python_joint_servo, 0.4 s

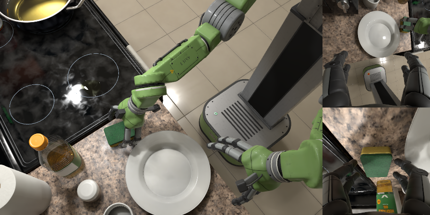R joints -11 31 22 45 144 87 89, 734 -117 38, 44 -10 -89, 22 97 0, 86, tips 18 -51 146, 18 50 147, -18 50 147, -18 -51 147. L joints 10 1 70 55 147 145 -154, 586 192 206, 27 -35 -90, -18 -94 31, 126, tips 18 74 147, 18 -74 147, -18 -74 147, -18 74 147. Torso joints 802. Camera 797 197 877, -24 -33 -91, -81 58 0
right.servo_j([-0.193, 0.543, 0.387, 0.777, 2.505, 1.519, 1.561])
right.gripper.move(0.086)
right.move_thumb(0.018, -0.051, 0.146)
right.move_index(0.018, 0.050, 0.147)
right.move_middle(-0.018, 0.050, 0.147)
right.move_ring(-0.018, -0.051, 0.147)
left.servo_j([0.183, 0.018, 1.220, 0.959, 2.565, 2.528, -2.687])
left.gripper.move(0.126)
left.move_thumb(0.018, 0.074, 0.147)
left.move_index(0.018, -0.074, 0.147)
left.move_middle(-0.018, -0.074, 0.147)
left.move_ring(-0.018, 0.074, 0.147)
torso.move(0.802)

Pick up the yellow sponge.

right.servo_j([-0.191, 0.556, 0.361, 0.763, 2.521, 1.478, 1.580])
right.move_index(0.018, 0.051, 0.147)
right.move_middle(-0.018, 0.051, 0.147)
